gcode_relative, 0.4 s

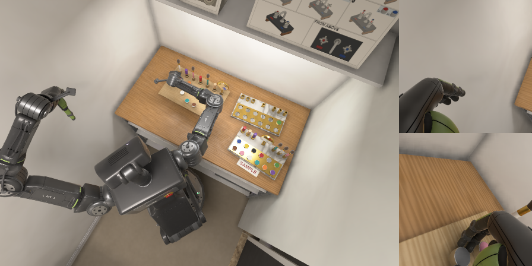R 602 -371 31, 1 0 -100, 92 -40 1, 25, tips 15 27 124, 24 66 125, 6 67 125, -10 40 65, -22 40 59. L 401 129 535, 0 0 -100, -100 0 0, 96, tips 15 12 123, 21 -106 124, 4 -106 125, -13 -107 122, -28 -104 102. Base. Camera -180 -152 1304, 28 -15 -95, -48 -88 0

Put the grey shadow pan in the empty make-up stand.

T1 G91 G1 X-9.0 Y-5.7 Z19.0 A0.0 B0.0 C0.0 S8.1
T1 M100 (thumb) 0.1 2.0 -1.2
T1 M100 (index) 0.6 -3.2 -1.4
T1 M100 (middle) 0.0 -2.5 -0.8
T1 M100 (ring) 0.1 -0.1 -2.3
T1 M100 (little) 0.1 1.0 -1.4
